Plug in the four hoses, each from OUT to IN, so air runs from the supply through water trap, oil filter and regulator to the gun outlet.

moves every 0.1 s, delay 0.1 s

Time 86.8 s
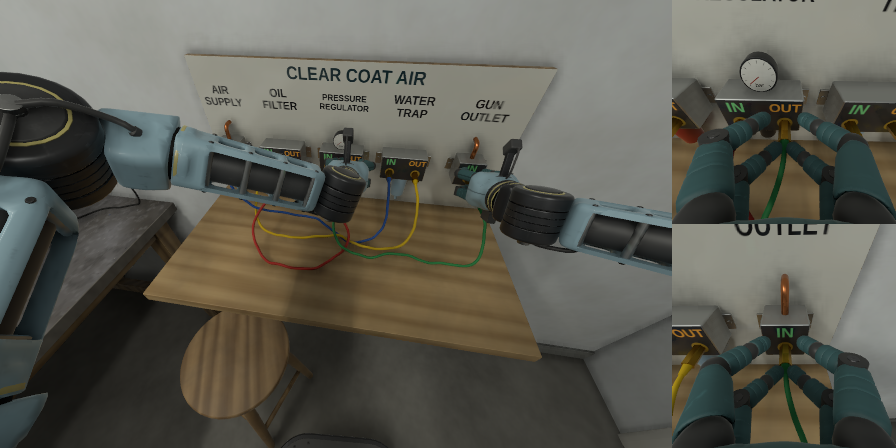C545 R572578363514539591599500485032t519476631i519524631m481511631r481492630e617540260 L505578374514540591599500485033t518525631i519476631m481491630r481510630e430526302 E504545

Rm500537498r500459497 Lm500462499r500536499
Rm500508500r500491500 Lm500493500r500507500
Rm500494502r500507503 Lm500506502r500493502
Rm500492502r500509503 L498500499m500508502r500491502
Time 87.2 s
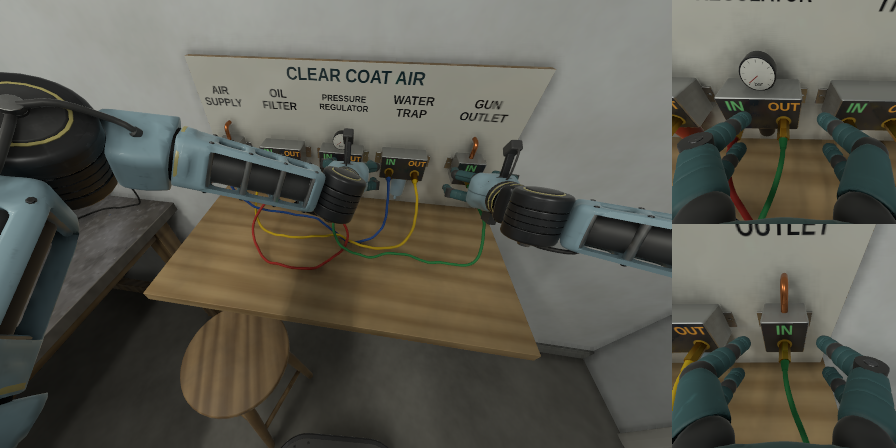C545 R572578363514539591599500485069t519457631i519542631m481551629r481447628e617541260 L505578374514540591599500485068t518542631i519458631m481450629r481552629e430526303 E504545

R499498497 L498498497
R499494491498500500500m500497501r500503501 L496493491499500500500m500503501
R498488485497500500500 L494488485497500501500e493487493
R498482476493500501500r500501500e505493485 L488482477493500501500
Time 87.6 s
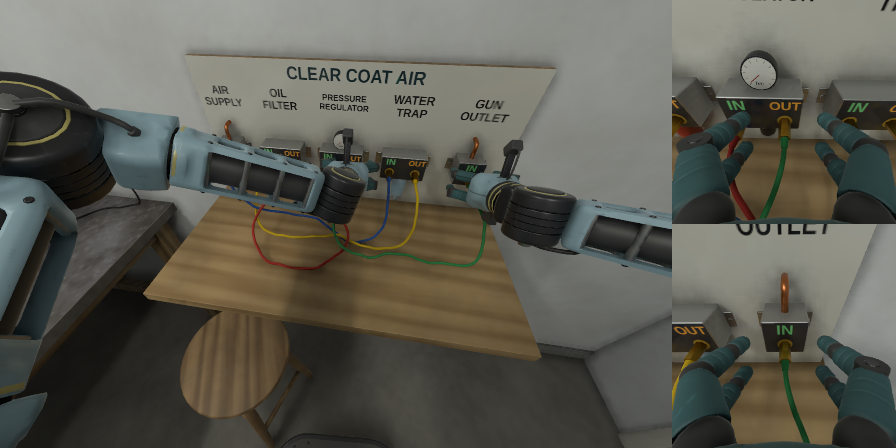C545 R572577362514540591599500485069t519457631i519543631m481544631r481456631e617540259 L505578373514540591599500485069t518542631i519457631m481457631r481544631e430526302 E504545

R499479469490500501500e506492481 L482479470490500502500
R500476461488500502500 L476476464489500502500
R500476457488500502500 L472476461488500502500
R501478458489500502500 L472478463489500502500
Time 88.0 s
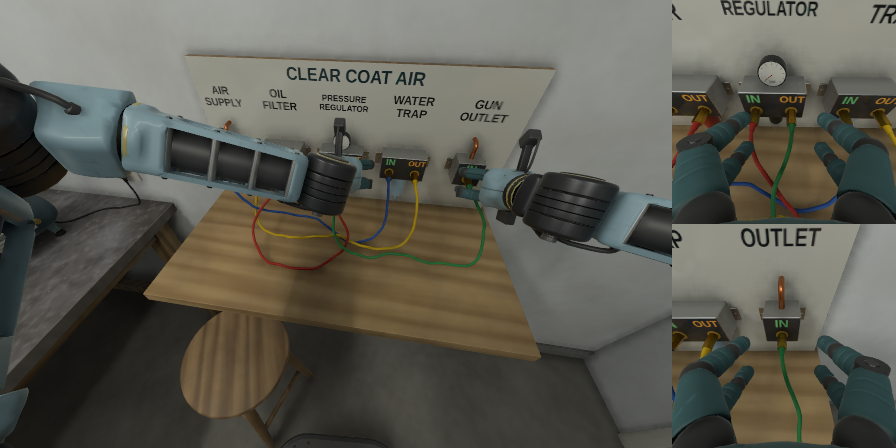C545 R572571353513549586599500485069t519457631i519543631m481543631r481457631e620539253 L500572364513548586599500485069t518542631i519457631m481458631r481543631e423519298 E504545

R501481462491500501500 L474481468491500502500
R501484470493500500500 L479485474493500501500
R501488477494500500500 L483489481495500501500
R500493486 L489493488
